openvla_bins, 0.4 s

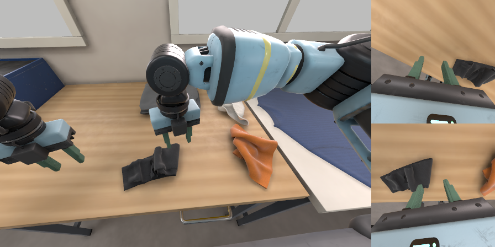R -21 51 367, 4 70 72, 95 -25 19, 50. L -316 103 332, 0 69 72, 91 -30 29, 45. Base. Head -6 46. Camera 1213, 0 -70 -72

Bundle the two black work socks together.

175 115 131 128 135 148 131 173 129 130 128 127 127 104 128 128 128 128 128
